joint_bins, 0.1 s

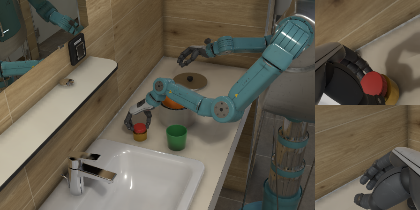R joints 26 18 -47 95 -14 -53 118, 556 -62 1059, 51 62 -59, 77 -64 0, 19, tips 15 30 124, 21 64 125, 4 64 125. L joints 27 21 -21 74 0 -67 49, 550 328 952, 0 -1 -100, -86 -52 0, 43, tips 16 -17 125, 21 -75 125, 3 -76 125. Torso joints 501. Base. Camera -221 1474 1960, 43 -72 -55, -87 -50 -3

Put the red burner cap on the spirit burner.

128 128 128 128 128 128 128 50 128 128 128 128 128 128 128 128 128 131 140 122 124 168 144 82 77 128 128 128 128 128 128 128 128 128 128 128 128 128
